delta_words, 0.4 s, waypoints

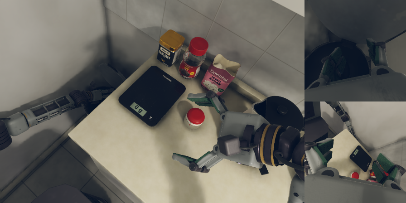R 113 411 162, -65 65 40, 24 -32 92, 112. L -169 1173 676, 57 61 55, 81 -54 -23, 71. Camera 1607, 9 88 47, 100 -10 0

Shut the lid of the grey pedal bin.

R right 0 L right 6 up 74 away 14 tipnear 8 ccw 16 tipright 18
